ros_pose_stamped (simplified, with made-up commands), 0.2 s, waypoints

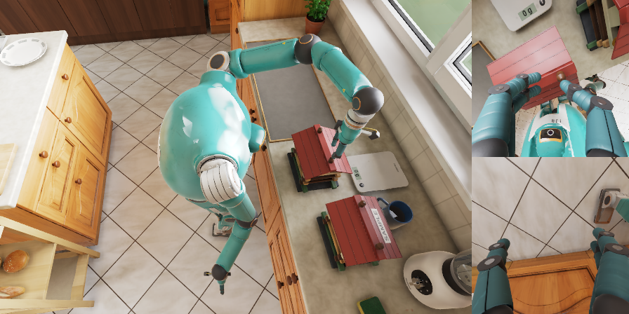R 3 -435 414, 1 0 -100, 0 100 0, 126, tips 0 -75 146, 12 74 147, -12 74 147. L 423 -116 1138, -1 -1 -100, -40 -92 1, 29, tips 0 24 146, 12 -22 146, -12 -22 146. Base. Camera 73 -559 1866, 1 50 -86, 100 -3 0
right_pose: {position: {x: 0.0029, y: -0.4354, z: 0.4139}, orientation: {x: 0.002, y: 1.000, z: 0.002, w: 0.003}}
right_gripper: {position: 0.1261}
right_thumb: {thumb_x: 0.0000, thumb_y: -0.0749, thumb_z: 0.1456}
right_index: {index_x: 0.0115, index_y: 0.0737, index_z: 0.1467}
right_middle: {middle_x: -0.0115, middle_y: 0.0737, middle_z: 0.1467}
left_pose: {position: {x: 0.4230, y: -0.1162, z: 1.1378}, orientation: {x: 0.979, y: -0.206, z: -0.003, w: 0.005}}
left_gripper: {position: 0.0292}
left_thumb: {thumb_x: 0.0000, thumb_y: 0.0241, thumb_z: 0.1456}
left_index: {index_x: 0.0115, index_y: -0.0222, index_z: 0.1464}
left_middle: {middle_x: -0.0115, middle_y: -0.0221, middle_z: 0.1463}
base: {forward: 0.0000, left: 0.0000, turn_left: 0.000}

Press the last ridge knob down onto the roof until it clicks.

right_pose: {position: {x: 0.0025, y: -0.4355, z: 0.4138}, orientation: {x: 0.002, y: 1.000, z: 0.002, w: 0.003}}
right_index: {index_x: 0.0115, index_y: 0.0736, index_z: 0.1468}
right_middle: {middle_x: -0.0115, middle_y: 0.0736, middle_z: 0.1468}
left_pose: {position: {x: 0.4220, y: -0.1091, z: 1.1687}, orientation: {x: 0.979, y: -0.206, z: -0.003, w: 0.005}}
left_gripper: {position: 0.0594}
left_thumb: {thumb_x: 0.0000, thumb_y: 0.0391, thumb_z: 0.1451}
left_index: {index_x: 0.0115, index_y: -0.0380, index_z: 0.1464}
left_middle: {middle_x: -0.0115, middle_y: -0.0379, middle_z: 0.1462}
base: {forward: -0.0002, left: -0.0002, turn_left: 0.000}
